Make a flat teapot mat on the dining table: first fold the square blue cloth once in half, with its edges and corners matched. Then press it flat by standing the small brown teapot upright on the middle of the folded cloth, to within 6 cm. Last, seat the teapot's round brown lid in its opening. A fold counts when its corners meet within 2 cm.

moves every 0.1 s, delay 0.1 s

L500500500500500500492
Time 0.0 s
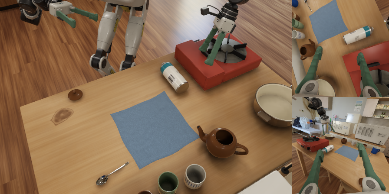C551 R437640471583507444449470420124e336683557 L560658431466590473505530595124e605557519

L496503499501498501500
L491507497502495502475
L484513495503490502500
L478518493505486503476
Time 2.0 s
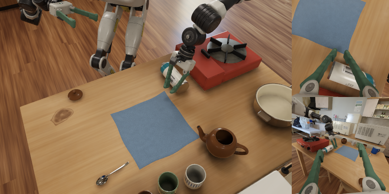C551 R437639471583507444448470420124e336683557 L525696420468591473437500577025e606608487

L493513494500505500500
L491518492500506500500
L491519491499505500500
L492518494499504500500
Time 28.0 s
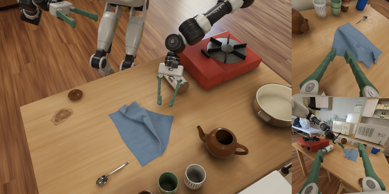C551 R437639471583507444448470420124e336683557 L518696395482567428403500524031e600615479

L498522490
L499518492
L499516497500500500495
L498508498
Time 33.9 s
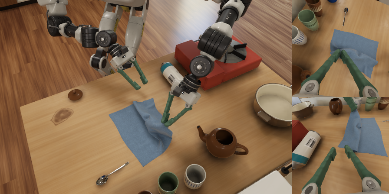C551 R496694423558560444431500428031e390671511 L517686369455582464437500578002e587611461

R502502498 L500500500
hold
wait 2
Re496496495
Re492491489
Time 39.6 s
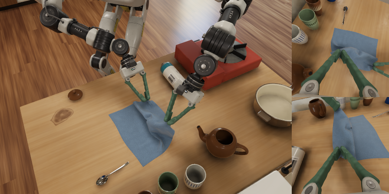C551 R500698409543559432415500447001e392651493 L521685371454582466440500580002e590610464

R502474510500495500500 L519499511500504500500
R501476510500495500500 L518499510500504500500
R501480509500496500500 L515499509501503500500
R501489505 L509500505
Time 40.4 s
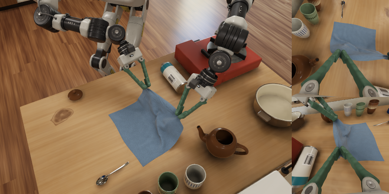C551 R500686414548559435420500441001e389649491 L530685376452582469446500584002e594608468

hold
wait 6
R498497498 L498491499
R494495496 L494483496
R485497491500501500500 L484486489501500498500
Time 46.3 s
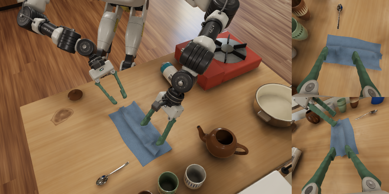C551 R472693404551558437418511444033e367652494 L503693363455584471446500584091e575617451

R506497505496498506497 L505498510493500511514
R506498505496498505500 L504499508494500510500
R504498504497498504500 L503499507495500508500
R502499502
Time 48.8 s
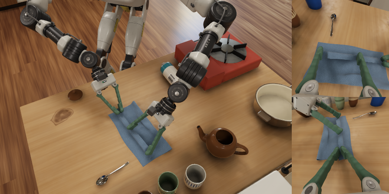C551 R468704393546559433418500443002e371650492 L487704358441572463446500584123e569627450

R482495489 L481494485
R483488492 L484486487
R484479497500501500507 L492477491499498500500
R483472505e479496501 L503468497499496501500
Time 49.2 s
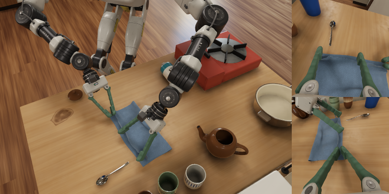C551 R461701390546559433418500443002e365647491 L480700353441572463446500584123e562626446

R481472513500502500520 L518467504499494503500
R478478521500503500500 L533470509498492504500
R477483525500503500517 L541475513498490505500
R477487526501503500500 L542477513498490505500
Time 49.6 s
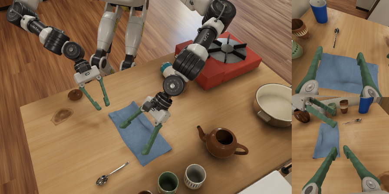C551 R452690396544558432416500446025e353648495 L490687355443568455438499578123e577622454

R480489522501502500510 L535481511498491504500
R485492516500502500500 L526486508499493503500
R491495509 L516491505499496503500
R497498504 L508497502
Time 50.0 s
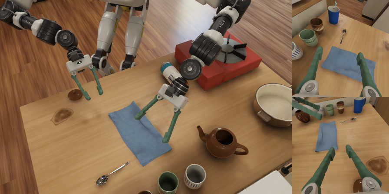C551 R445686405542558430414500449040e345649498 L503679359445564446428497570123e588618463

L502500500
hold
hold
hold
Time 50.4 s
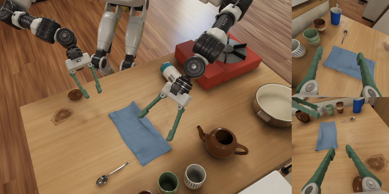C551 R444685405542559430414500449040e345649499 L504679359445563446428497570123e588618464

R489498504500501500500 L508498500501496500500
R477496508500503500503 L516496500501492500500
R463494513500505500500 L525494501501488501500
R455492517500507500504 L532493502501485502500
R449492518500507500500 L537492502502483502500
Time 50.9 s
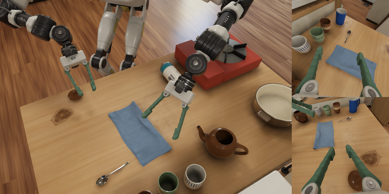C551 R433683410538559428411500454044e334649505 L513677359452564440420495559123e593616468

R448491518500507500500 L537492501502482502500
R447492518500507500500 L537492501502481501500
R447492518500508500503 L538492501502482501500
R447491519500508500500 L538493502501482502500
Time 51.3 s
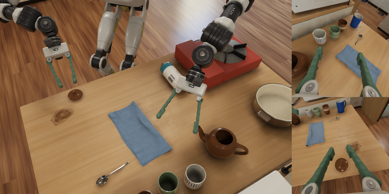C551 R411680418530558424407500463046e319647517 L528674359468565431407491535123e598611474

R447490519500507500500 L538495502501482502500
R447491519500507500500 L538496502502482501500
R448492518500507500503 L538497501502482501500
R449492518500507500500 L538500502502481501500
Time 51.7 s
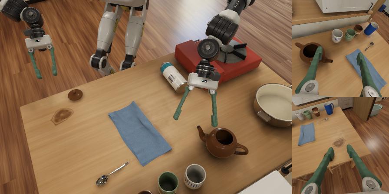C551 R388676427522558421404500473049e305642531 L545672360485566426401488510123e601608478

R452492517500507500500 L538504502502481501500
R461494513500506500500 L536508502502482501500
R472496509500504500500 L534511502502484502500e501496500
R486498505 L528510502501487501500e500496499
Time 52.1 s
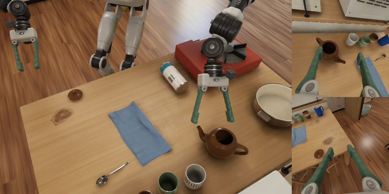C551 R370672434515558420402500482050e297637544 L561674361503568426403486483123e602607479

L520506501500490500500e500499499
L510504501501495500500e499504499
R500500499 Le499502499
hold
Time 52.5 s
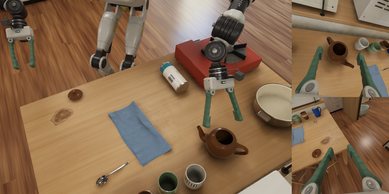C551 R368672435514557419401500483050e296636545 L568676361511568428405485471123e601608479

hold
hold
hold
L500511497
L500523493
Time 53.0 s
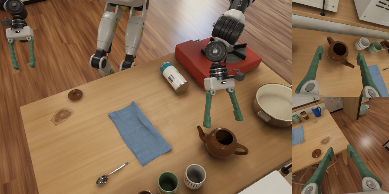C551 R368672435514558419401500483050e296636545 L568676361511568428405485472123e601608478

L500532491499500500500
L502535489
L502531488
L502524487
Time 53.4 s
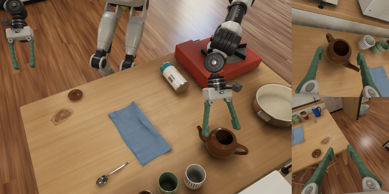C551 R368672435514558419401500483050e296636545 L568691356511568428405485472123e598614475

L502519487
L502516487
L501509492
L500503497
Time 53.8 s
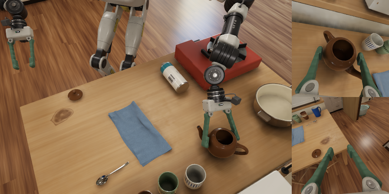C551 R368672435514558419401500483050e296636545 L569698351511568428405485472123e594619471

hold
L500499501500500500460
L500500500500500500460
L501500500500500500460
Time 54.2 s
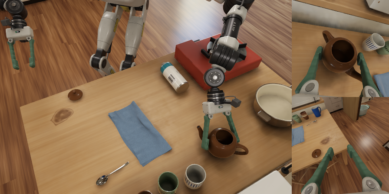C551 R368672435514558419401500483050e296636545 L569698351511568427405485472123e594619471

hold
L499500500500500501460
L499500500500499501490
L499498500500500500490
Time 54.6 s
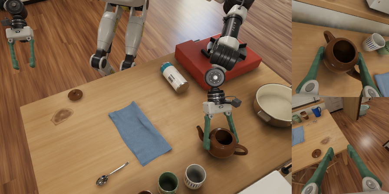C551 R368672435514558419401500483050e296636545 L569698351511568428405485471112e594619471

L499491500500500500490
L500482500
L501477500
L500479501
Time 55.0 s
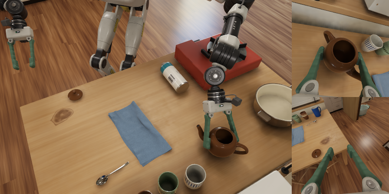C551 R368672434514558419401500483050e296636545 L569693351511568427405485471113e596617472

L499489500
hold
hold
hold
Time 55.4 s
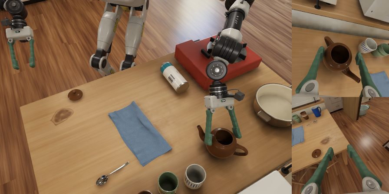C551 R368672434514558419401500483050e296636545 L569689351511568428405485471113e596616472

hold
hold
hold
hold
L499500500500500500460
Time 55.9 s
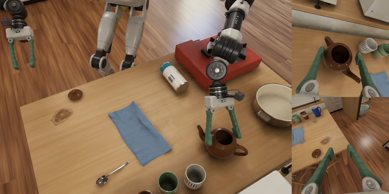C551 R368672435514558419401500483050e296636545 L569689351512568428405485471103e596616472

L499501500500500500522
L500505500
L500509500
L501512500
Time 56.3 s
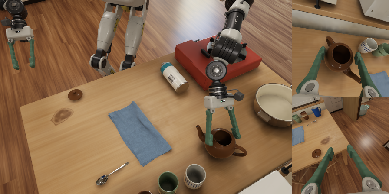C551 R368672435514558419401500483050e296636545 L569691351512568428405485471117e596616472

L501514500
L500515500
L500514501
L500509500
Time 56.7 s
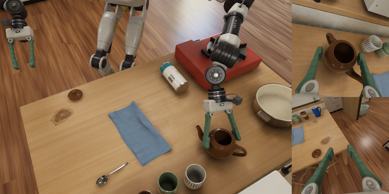C551 R368672435514558419401500483050e296636545 L569697351511568428405485471124e595619472

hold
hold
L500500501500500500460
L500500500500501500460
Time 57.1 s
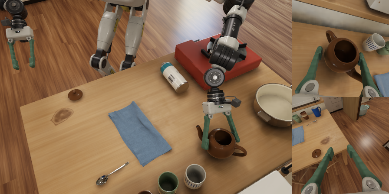C551 R368672435514558419401500483050e296636545 L569698351511568428405485471124e595619472

L501500500500500500460
L501500500500500500460
L501500501500500500460
L501501500500500500490
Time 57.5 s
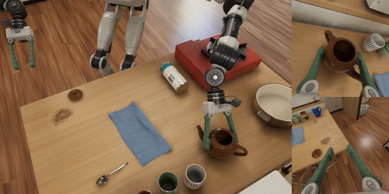C551 R368672435514558419401500483050e296636545 L569698351511568427405485472111e595619472

L501500500500500500490
L501500500500500500490
L500499500
L500492500
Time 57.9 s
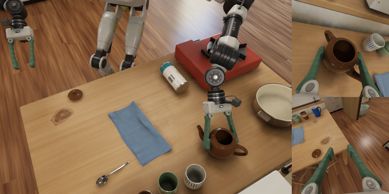C551 R368672435514558419401500483050e296636545 L569698351511568427405485472111e595619472

L500483500
L500477499
L499478500
L499486500
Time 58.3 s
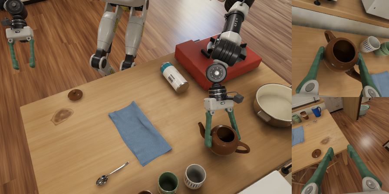C551 R368672435514558419401500483050e296636545 L569690351511568427405485472111e596616473

hold
hold
hold
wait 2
L499498500
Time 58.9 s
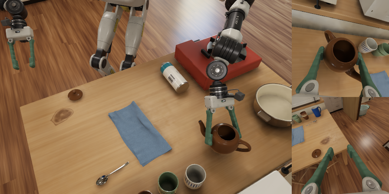C551 R368672434514558419401500483050e296636545 L569689351511568427405485471111e596616473

hold
hold
hold
L491498503e499496497
L479497506
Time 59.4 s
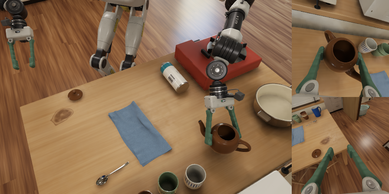C551 R368672434514558419401500483050e296637545 L568689351511568427405485472111e596615472

L467495509
L458495511
L452496512501502500500
L451498513501504500500
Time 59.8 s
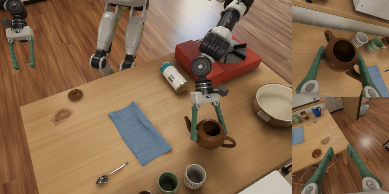C551 R368672434514558419401500483050e296637545 L551687356511568427405485472111e593617469

L451500513500505501500
L451501513500506501500
L450502513500508500500
L450502513500508500500
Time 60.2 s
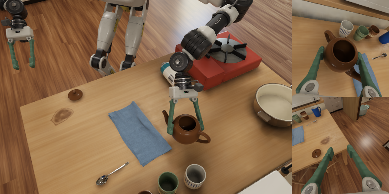C551 R368672434514558419401500483050e296637545 L530688362504568427403485481111e588621465

L450502513500508500500e485508487
L450502513501508501500e483507486
L451502513501507501500e482509486
L453503513500506500500e481511486
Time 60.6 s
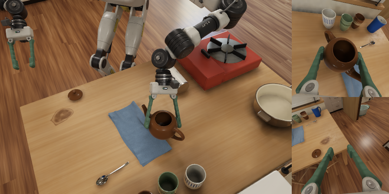C551 R368672434514558419401500483050e296636545 L509689368495569427402484492111e581625459

L460506511500505500500
L467509509
L473511507500502501500
L477512507500501500500
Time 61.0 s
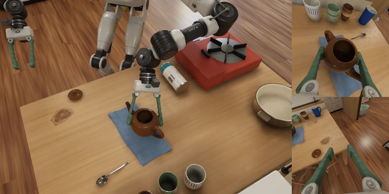C551 R368672434514558419401500483050e296636545 L494693372492568428401484497111e573630455

L486511504
L494509502
L499505501
hold
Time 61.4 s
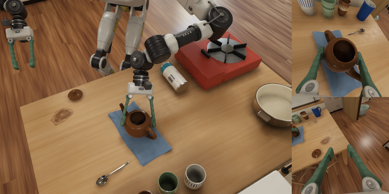C551 R368672434514558419401500483050e296636545 L490697373492568428401485497111e571633454

hold
hold
L500500500500500500513
hold
hold
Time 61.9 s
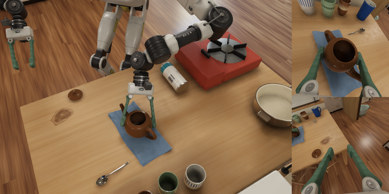C551 R368672434514558419401500483050e296636545 L490697373492568428401485497111e571633454

hold
hold
hold
L501499501
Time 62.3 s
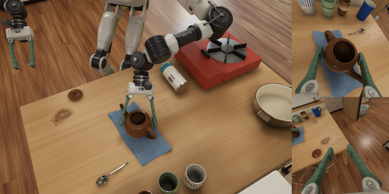C551 R368672435514558419401500483050e296636545 L490697373492568428401485497124e571633454

L501492507
L501484513
L501476517
L501470518
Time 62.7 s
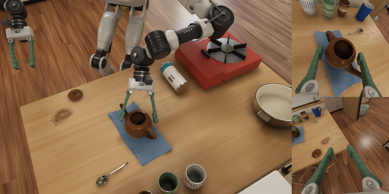C551 R368672435514558419401500483050e296636545 L491691378491568427401484497124e572632454

L498462519500501500500e494485489
L492458520500504500488e491479486
L480468522499509499500e493477487
L468483523498514498478e496477489
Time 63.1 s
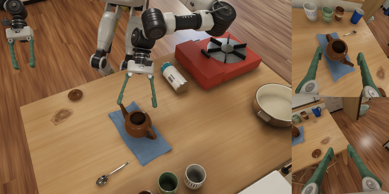C551 R368672435514557419401500483050e296636545 L487675387486567427401484504119e571624450

R500500500 L462494522497517498500e499489495
L460498521497519499486e500500501
Re499497499 L460500522498519499500e500508503
L460500522498519499488e499510503
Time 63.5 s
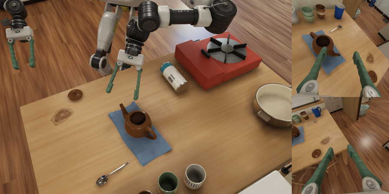C551 R368672434514557419401500483050e296636544 L469674398467565431406488533090e570623449

L459501521497519499500e499511503
L460504522497519499488
L461505522497519500500
L461507522497518500488
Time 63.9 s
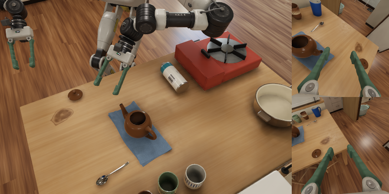C551 R368672434514558419401500483050e296636544 L454675406453563438417491555073e568628449

L461509522497518500500
L460511522497519499488
L460513522497519499500e488514499
L461514522497518500489e487513498
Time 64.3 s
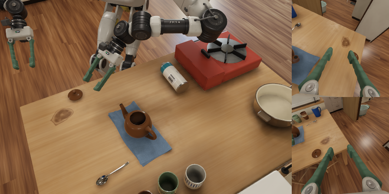C551 R368672435514558419401500483050e296636544 L437680416439561450435495575054e562634449

L463514521497518500500e485513498
L465513521497517499494
L472510516498514499500
L480508512499510500500
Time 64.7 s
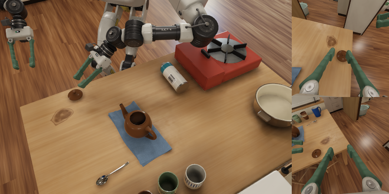C551 R368672435514558419401500483050e296636544 L423685424429560464454500589040e555639448

L490504506
hold
L500500500
hold
L500501500500501500496
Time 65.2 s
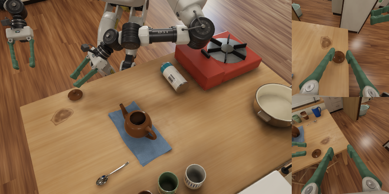C551 R368672435514558419401500483050e296636544 L420686426427560467458500591040e554641448

L497507499
L493514497500500500491
L489520497
L489522496
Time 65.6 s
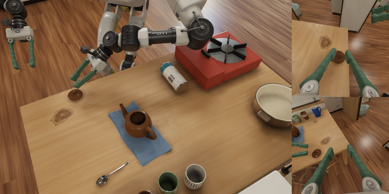C551 R368672435514558419401500483050e296636544 L418690425427560467459500591031e551644449

L492520497
L495515498
L497512499
L498511499
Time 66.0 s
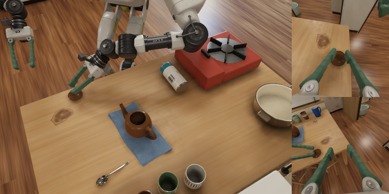C551 R368672435514558419401500483050e296636544 L415698424427560467458500591031e549648450

L498506500
hold
L500500500
L500500500500500500469
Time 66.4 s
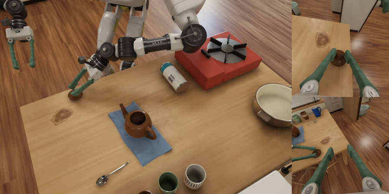C551 R368672435514558419401500483050e296636544 L414700424427560467458500591031e548649451

hold
hold
hold
hold
